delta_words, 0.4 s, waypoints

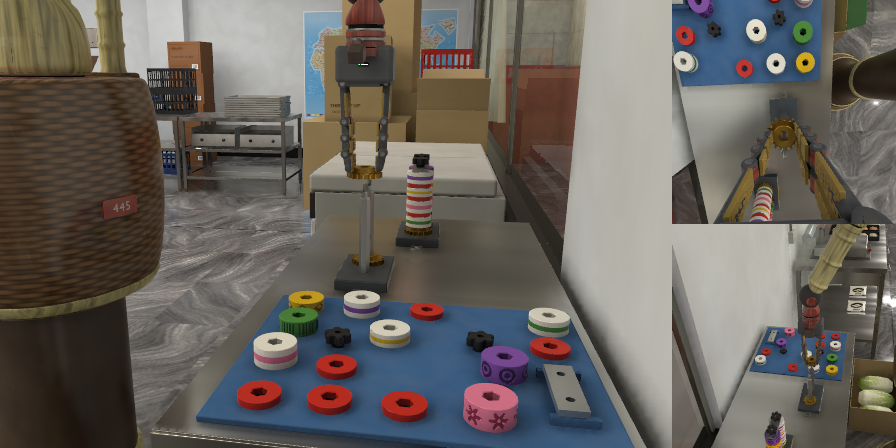R 48 142 998, 0 100 0, -98 0 18, 35. Base. Camera 361, 0 25 97, 100 0 0

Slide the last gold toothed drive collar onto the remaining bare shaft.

R right 1 down 105 away 1 close 35 B500500500
